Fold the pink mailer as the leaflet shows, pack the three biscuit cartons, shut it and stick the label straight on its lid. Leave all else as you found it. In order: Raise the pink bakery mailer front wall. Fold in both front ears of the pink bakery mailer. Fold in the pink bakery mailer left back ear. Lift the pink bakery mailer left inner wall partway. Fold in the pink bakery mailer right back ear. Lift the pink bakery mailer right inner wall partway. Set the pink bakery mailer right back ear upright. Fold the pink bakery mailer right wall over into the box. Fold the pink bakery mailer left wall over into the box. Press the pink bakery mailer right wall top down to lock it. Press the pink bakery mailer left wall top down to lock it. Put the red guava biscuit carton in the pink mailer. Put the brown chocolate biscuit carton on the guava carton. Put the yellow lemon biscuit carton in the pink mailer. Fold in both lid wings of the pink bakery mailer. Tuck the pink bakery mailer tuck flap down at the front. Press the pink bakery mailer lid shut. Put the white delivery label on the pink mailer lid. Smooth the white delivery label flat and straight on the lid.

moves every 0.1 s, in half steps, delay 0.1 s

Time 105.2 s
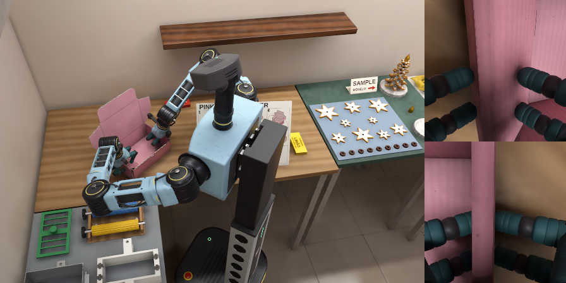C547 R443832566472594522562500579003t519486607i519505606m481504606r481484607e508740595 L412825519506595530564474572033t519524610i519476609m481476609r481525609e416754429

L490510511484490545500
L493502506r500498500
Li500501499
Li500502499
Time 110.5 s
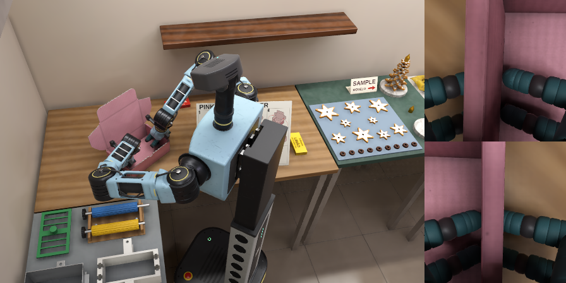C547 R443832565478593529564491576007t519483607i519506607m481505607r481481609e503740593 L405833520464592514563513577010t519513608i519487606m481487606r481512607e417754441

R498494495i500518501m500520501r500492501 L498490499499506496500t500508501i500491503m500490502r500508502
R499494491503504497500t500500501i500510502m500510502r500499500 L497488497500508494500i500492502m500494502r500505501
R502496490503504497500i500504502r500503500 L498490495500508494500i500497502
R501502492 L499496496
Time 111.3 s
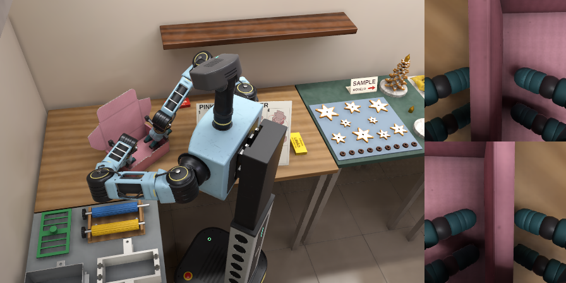C547 R442832564480592533566488574028t519478609i519522609m481523609r481478609e500740591 L404832520467593516567510574028t519522609i519478609m481478609r481522609e417753440

R501528503508500507500 L500512500503500503500
R501528503 L498512499
R502524505 L496514499503500503500
R502518505505500504500 L496516501505500504500
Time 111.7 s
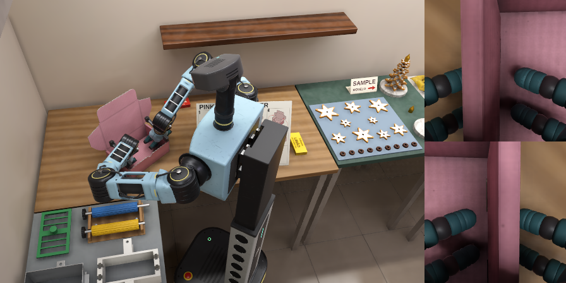C547 R442833563479592533566488574028t519478609i519522609m481523609r481478609e499741591 L404833520466593517566511574028t519522609i519478609m481478609r481522609e417754440

R504512506503500503500 L496518501506500507500
R506508507 L494520498
R504508506502498505500 L494520498507502505500r500501501
R504508506 Lr500502503
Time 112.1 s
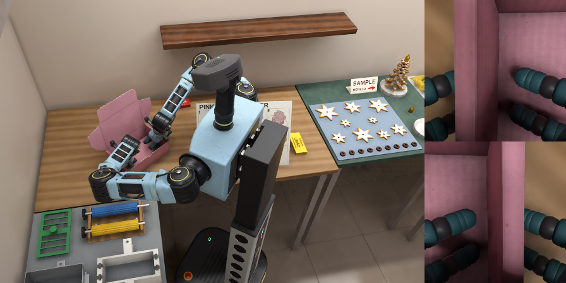C547 R442833563480592534567487573028t519478609i519522609m481523609r481478609e499741590 L404834521464592517566512575028t519522609i519478609m481478609r481520606e417755441

R502508505502498505500 Lr500503504
Lr500504505
hold
Lr500505506
Lr500506507
hold
L494514493r500507508
R502506501499498502500 L494508493500502500500r500508508
R501500498497498501500 L496500494497502497500
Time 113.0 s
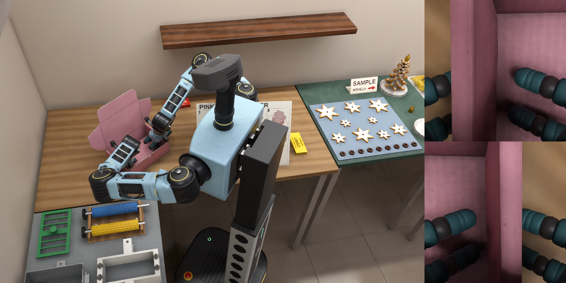C547 R442833564480592534567487573028t519478609i519522609m481523609r481478609e499741590 L405833521464592518566511575028t519522609i519478609m481478609r481519606e417755440

R503496499496498501500 L496492494496502494500r500509508
R504492501496498501500 L496486492496502492500r500509508
R507494505 L495488492
R507496505 L495492492
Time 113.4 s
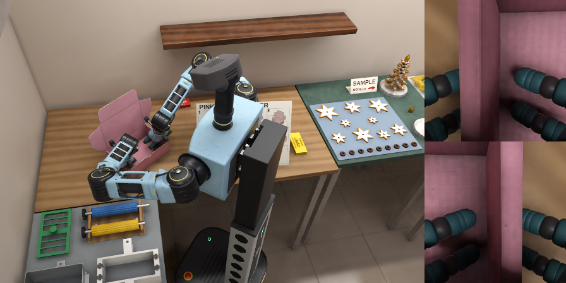C547 R442832563481593533567487573028t519478609i519522609m481523609r481478609e499741591 L404832520467593515566511574028t519522609i519478609m481478609r481523611e417754440

R508498503 L496496492r500504501
Lr500501500
Lr500498497
Lr500495495
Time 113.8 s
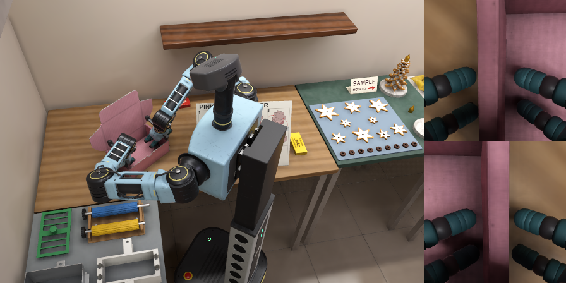C547 R443832564481593532566488574028t519478609i519522609m481523609r481478609e501741592 L403831519468594515567511574028t519522609i519478609m481478609r481529615e416753439

Lr500494495
hold
hold
hold
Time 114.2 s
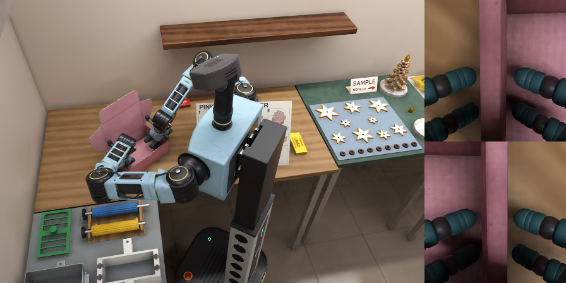C547 R443832564481593532566488574028t519478609i519522609m481523609r481478609e501741592 L403831519468594515567511574028t519522609i519478609m481478609r481522609e416753439

R502502501
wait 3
R502504501502500501500 L500506500501500503500
R502508501503500503500 L500510500503500503500
R500510500 L500516500504500506500
R500510500503500503500 L500520500506500507500
L500524500506500507500
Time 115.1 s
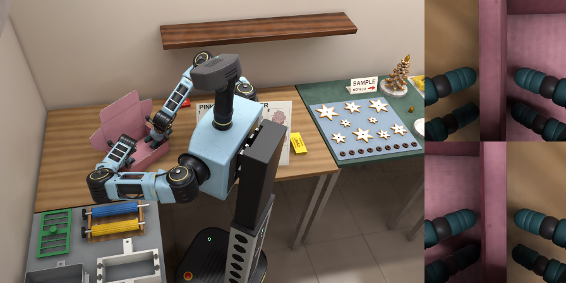C547 R443832564480592533566488574028t519478609i519522609m481523609r481478609e501741592 L403832519467593516567511574028t519522609i519478609m481478609r481522609e417753439

L500528500506500507500
L498524499506500507500
L496524499
hold
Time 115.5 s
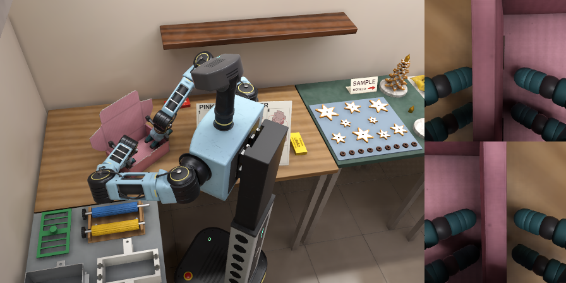C547 R443832564480593532567488574028t519478609i519522609m481523609r481478609e501741591 L403833520466592518567510574028t519522609i519478609m481478609r481522609e417754439

hold
L494524498505500508500
hold
hold
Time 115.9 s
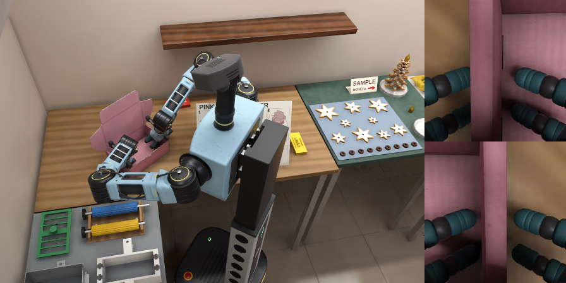C547 R443832564480593532567489574028t519478609i519522609m481523609r481478609e500741591 L404833520466592518567510574028t519522609i519478609m481478609r481522609e417754439

hold
R499506502 L492508493502502501500
R500502500 L493492489498502495500r500503503
R497492497501498504500 L495480490500502494500
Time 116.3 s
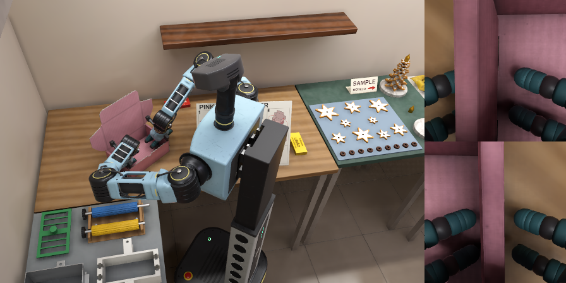C547 R443832565481593533567488573028t519478609i519522609m481523609r481478609e500741591 L404833521465592517566512574028t519522609i519478609m481478609r481520606e417755440

R496478494498498506500 L498466495507502494500r500503503
R498454493493498506500e519472513 L501446498508502490500r500501501
R501432492488500504500e526462516 L506428500507502486500e494484483
R505414487480500501500e536456519 L513414498503502480500r500499499e490460479
